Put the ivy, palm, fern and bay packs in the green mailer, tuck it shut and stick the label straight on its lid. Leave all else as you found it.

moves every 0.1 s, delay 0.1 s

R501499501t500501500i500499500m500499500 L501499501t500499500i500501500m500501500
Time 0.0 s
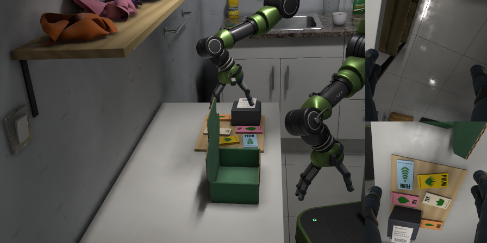C524 R533655633500600500401500489126t500425646i512574647m488574647e587574674 L587681521500600500599500511126t500575645i512426647m488426647e631597574

R498502509498499502500t500509500i500491500m500491500 L500498503501500501500t500491500i500509500m500509500
R492506521496497505500t500512500i500488500m500488500 L498497505502501503500t500488500i500512500m500512500
R485513537492494509500t500511499i500489499m500489499 L495495509503502506500t500489500i500511500m500511500
R479517549489491512500t500508500i500494500m500494500 L493494512504503508500t500489500i500511500m500511500
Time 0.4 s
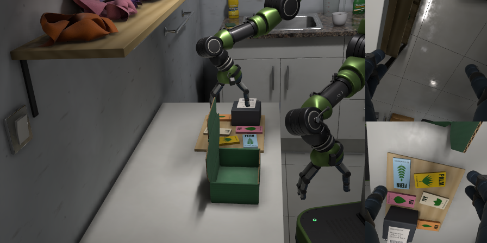C524 R531657636497600497401497487111t500435646i512563647m488563647e588576676 L587681522498600502599502511112t500565646i512436647m488436647e631597575

R479519558489489514500t500509501i500493501m500493501 L491492515506503510500t500489500i500511500m500511500
R483517563490488514500t500503500i500496500m500496500 L490492517507504511500t500489500i500511500m500511500
R489515566492487514500t500509501i500493501m500493501 L489491517507504511500t500489500i500511500m500511500
R493513567493486514500t500521500i500484501m500484501 L489491517507504511500t500489500i500511500m500511500
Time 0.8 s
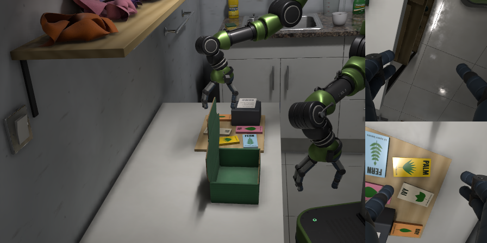C524 R522663656483597481405479475095t500443646i512556647m488556647e594586689 L583678527486599508599513507085t500552646i512449647m488449647e635599577

R499510568495485513500t500504500i500497500m500497500 L489490518508503511500t500489500i500511500m500511500
R505507568497485512500t500492499i500505499m500505499 L489490518508503511500t500489500i500512500m500512500
R511504568499484512500t500487499 L489489519508504511500t500489500i500512500m500512500
R516502567501484511500 L489489519508504512500t500488500i500512500m500512500
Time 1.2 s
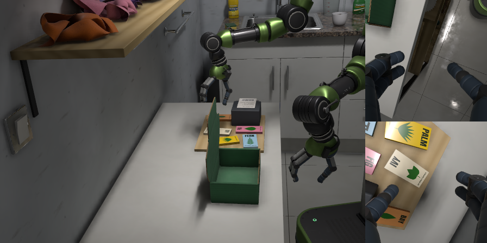C524 R520666680473592470416463461088t500448646i512552647m488552647e603594702 L578675533473595518596526505058t500538646i512463647m488463647e638600580

R521500566502484510500 L488487519508504512500i500507500m500507500
R525498564503484509500 L489487520508504511500t500490497i500508498m500508498
R530497561505484508500 L489487520508504511500t500496500i500504500m500504500
R534495558506484507500 L489486520509504511500t500491497i500507498m500507498
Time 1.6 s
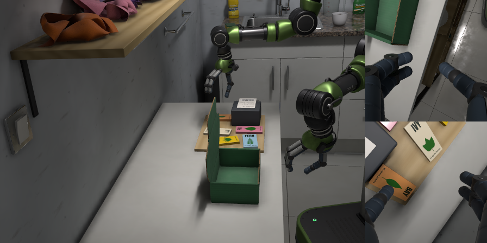C524 R526666703468588465431454445095t500443646i512555647m488555647e616600710 L573671540461588528592539503035t500526645i512474646m488474646e640601582

R538493556507485505500 L489486520509503511500t500482494i500514496m500514496
R540492554508485504500 L490486520509503511500t500496499i500503499m500503499
R543490551509486503500 L490486520508504511500t500507503i500496502m500496502
R546489548509486502500 L490485520508504511500t500511504
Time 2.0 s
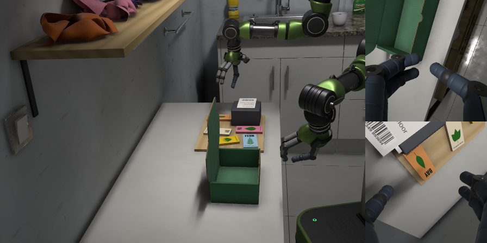C524 R538664724469589466446454429095t500443646i512555647m488555647e629603713 L568666547451579538586551504017t500516642i512482644m488482644e642602584

R549487546510486500500 L490484520508504510500
R550487544510486499500 L491485520508504510500
R551485541511487498500 L491485520508504510500
R553484537511488496500 L491485520508504511500
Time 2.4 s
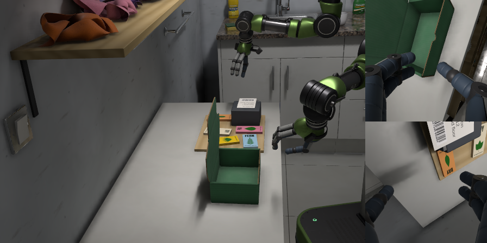C524 R555660741473592472460463416095t500443646i512555647m488555647e642605711 L564660554444568547578562505031t500525645i512476647m488476647e644602586

R555482535511488495500 L491485520509504511500
R556481533511489494500 L491485520509504510500
R556479530511489493500 L491485519508503510500
R557477527511490491500 L491485519507503510500
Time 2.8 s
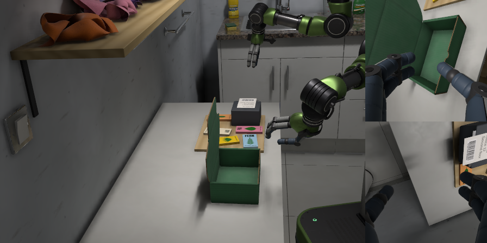C524 R573653755481596481471476407095t500443646i512555647m488555647e652605707 L560655562438555556570571508031t500525645i512476647m488476647e645603587

R557476525511491490500 L492486517507503509500
R558475523511492489500 L493488515506503508500
R552476519510492490500 L495490513505502507500
R544480515508494491500 L496492510504502505500
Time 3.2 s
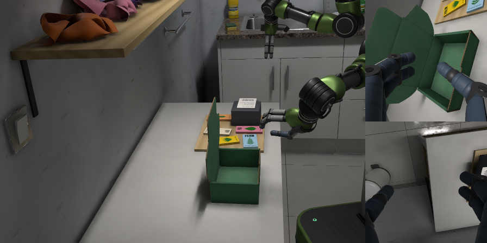C524 R593645765493600493480492402095t500443646i512555647m488555647e659603700 L556650567435544562562578511031t500525645i512476647m488476647e646603588

R529487510506496494500 L498495507503501504500
R516494506 L499497503
R505498503501499499500
hold
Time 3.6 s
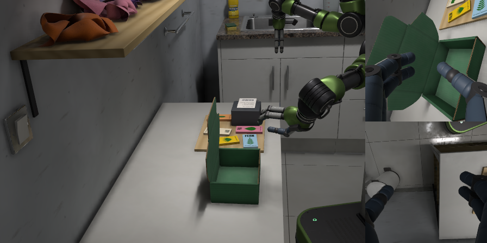C524 R603640769500600500485500401095t500443646i512555647m488555647e663602695 L555648570433539564559580513031t500525645i512476647m488476647e646603588

hold
R501500500
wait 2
R502499500 L502499501
hold
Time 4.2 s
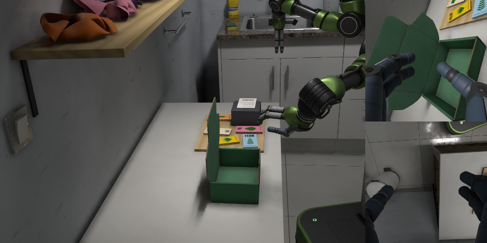C524 R603640769500600500485500401095t500443646i512555647m488555647e663602695 L555648570433539564559580513031t500525645i512476647m488476647e646603588

hold
hold
L501499500 B500501500
B502506500
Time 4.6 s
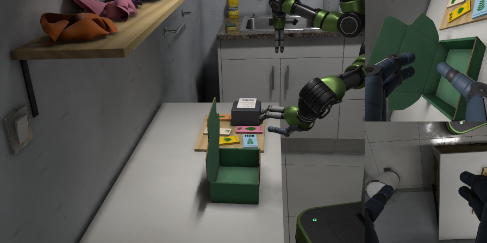C524 R603640769500600500485500401095t500443646i512555647m488555647e663602695 L555648570433539564559580513031t500525645i512476647m488476647e646603589

B506516499
B510527498
B513538497
B517547497
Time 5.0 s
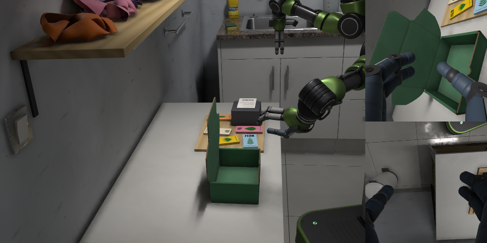C524 R602641762500600499485499401095t500443646i512555647m488555647e661602689 L553647563434539564559580512031t500525645i512476647m488476647e645603582

B519554496
B521558496
B522561495
B523562495
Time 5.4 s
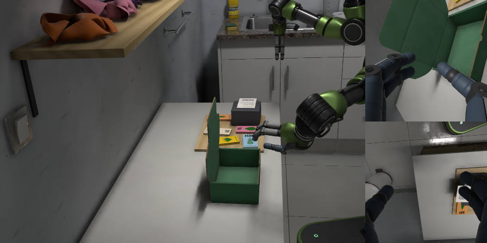C524 R597640737500600500484500401095t500443646i512555647m488555647e657602666 L546648538434539565559580512031t500525645i512476647m488476647e638603560

B522561495
B521559496
B519555496
B517548497
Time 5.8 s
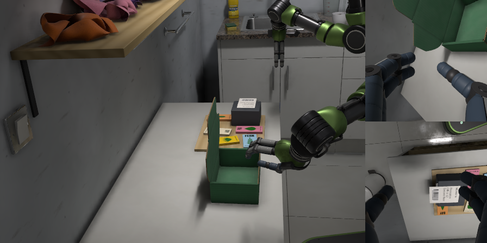C524 R592640711500600500482500402095t500443646i512555647m488555647e650602639 L538648513435539566559580511031t500525645i512476647m488476647e631603533

B514540497
B511530498
B507520499
B503509500
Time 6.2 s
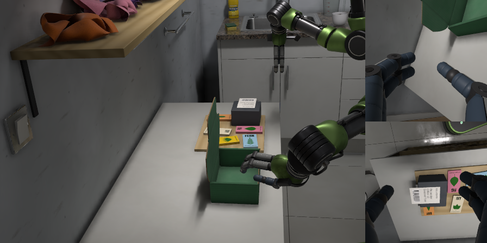C524 R588640695500600500482500402095t500443646i512555647m488555647e645602620 L533648497436539566559580511031t500525645i512476647m488476647e625603515

hold
hold
hold
hold
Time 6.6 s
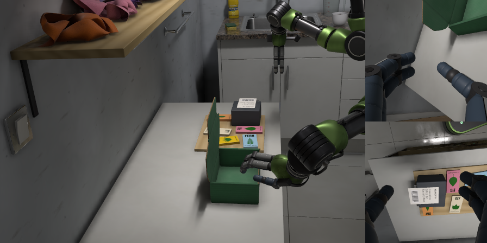C524 R588640695500600500481500402095t500443646i512555647m488555647e645602618 L533648498436539566559580510031t500525645i512476647m488476647e625603513

hold
hold
hold
hold
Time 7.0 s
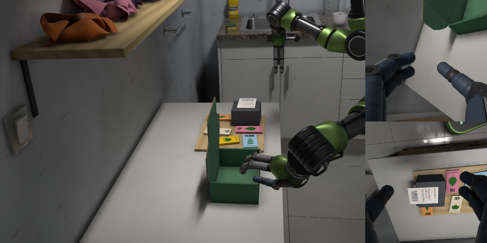C524 R588640694500600500482500402095t500443646i512555647m488555647e645602618 L533648497436539566559580510031t500525645i512476647m488476647e625603513

hold
hold
hold
hold
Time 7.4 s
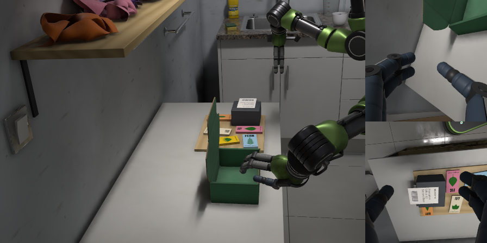C524 R588640694500600500482500402095t500443646i512555647m488555647e645602618 L533648497436539566559580510031t500525645i512476647m488476647e625603512

R501504500e500504500 L501503500e500504500
R501511500e500511500 L501510500e500511500
R501519500e500519500 L501518500e500519500
R501521500e500522500 L501521500e500522500
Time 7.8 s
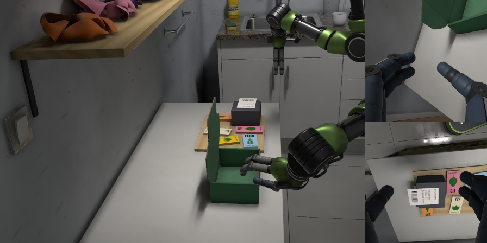C524 R588643694500600500482500402095t500443646i512555647m488555647e645603618 L533650497436539566559580510031t500525645i512476647m488476647e625604512

R501517500e500519500 L501517500e500519500
hold
hold
hold
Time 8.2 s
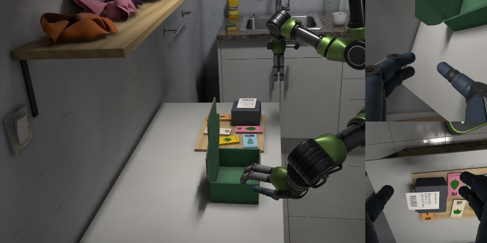C524 R588648694500600500482500402095t500443646i512555647m488555647e645610618 L533656497436539566559580510031t500525645i512476647m488476647e625611512

hold
hold
R489505498500501500500t500501500i500499500m500499500
R475509494t500509500i500491500m500491500
R458515490500502500500t500511500i500489500m500489500
